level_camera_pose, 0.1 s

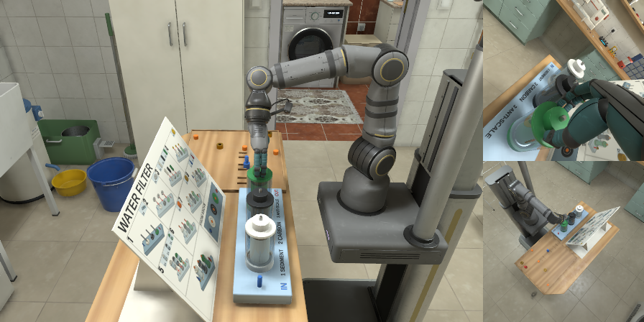R 48 518 765, 0 100 1, -10 1 -100, 40, tips 13 13 105, 20 65 105, 6 65 105. Base. Camera 684, 0 55 84, 100 0 0
R512630441500600501490501400040t500500500i500500500m500500500 B500500500

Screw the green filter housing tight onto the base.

R512630441500600500551500414039
